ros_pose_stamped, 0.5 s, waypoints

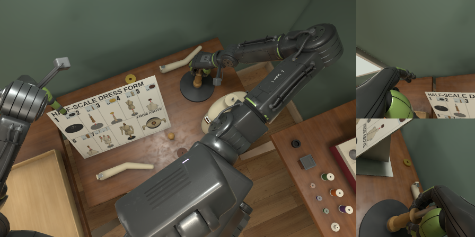R 287 -451 140, 0 -1 -100, 96 29 0, 18, tips 16 30 124, 24 63 126, 6 63 124, -10 43 56, -22 42 51. L 492 8 491, 0 0 -100, -100 0 0, 96, tips 15 12 123, 23 -106 124, 6 -106 125, -10 -40 66, -21 -39 59. Base. Camera 69 -40 1109, 17 -19 -97, -79 -61 -1
right_pose: {position: {x: 0.2871, y: -0.4513, z: 0.1404}, orientation: {x: 0.596, y: 0.803, z: -0.005, w: 0.004}}
right_gripper: {position: 0.0180}
right_thumb: {thumb_x: 0.0160, thumb_y: 0.0300, thumb_z: 0.1239}
right_index: {index_x: 0.0237, index_y: 0.0633, index_z: 0.1258}
right_middle: {middle_x: 0.0059, middle_y: 0.0627, middle_z: 0.1243}
right_ring: {ring_x: -0.0103, ring_y: 0.0429, ring_z: 0.0556}
right_little: {little_x: -0.0218, little_y: 0.0419, little_z: 0.0506}
left_pose: {position: {x: 0.4921, y: 0.0080, z: 0.4908}, orientation: {x: 0.707, y: -0.707, z: -0.002, w: 0.001}}
left_gripper: {position: 0.0960}
left_thumb: {thumb_x: 0.0151, thumb_y: 0.0123, thumb_z: 0.1230}
left_index: {index_x: 0.0232, index_y: -0.1055, index_z: 0.1243}
left_middle: {middle_x: 0.0059, middle_y: -0.1062, middle_z: 0.1253}
left_ring: {ring_x: -0.0102, ring_y: -0.0398, ring_z: 0.0659}
left_little: {little_x: -0.0213, little_y: -0.0393, little_z: 0.0594}
base: {forward: 0.0000, left: 0.0000, turn_left: 0.000}

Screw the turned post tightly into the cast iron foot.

right_pose: {position: {x: 0.2865, y: -0.4506, z: 0.1412}, orientation: {x: 0.694, y: 0.720, z: -0.005, w: 0.005}}
right_gripper: {position: 0.0031}
right_thumb: {thumb_x: 0.0177, thumb_y: 0.0391, thumb_z: 0.1218}
right_index: {index_x: 0.0220, index_y: 0.0536, index_z: 0.1228}
right_middle: {middle_x: 0.0059, middle_y: 0.0588, middle_z: 0.1233}
right_ring: {ring_x: -0.0104, ring_y: 0.0432, ring_z: 0.0552}
right_little: {little_x: -0.0211, little_y: 0.0411, little_z: 0.0513}
left_pose: {position: {x: 0.4911, y: 0.0075, z: 0.4910}, orientation: {x: 0.707, y: -0.707, z: -0.002, w: 0.001}}
left_thumb: {thumb_x: 0.0151, thumb_y: 0.0120, thumb_z: 0.1231}
left_index: {index_x: 0.0231, index_y: -0.1057, index_z: 0.1242}
left_middle: {middle_x: 0.0060, middle_y: -0.1062, middle_z: 0.1253}
left_ring: {ring_x: -0.0103, ring_y: -0.0405, ring_z: 0.0664}
left_little: {little_x: -0.0207, little_y: -0.0389, little_z: 0.0596}
base: {forward: -0.0001, left: 0.0001, turn_left: 0.000}
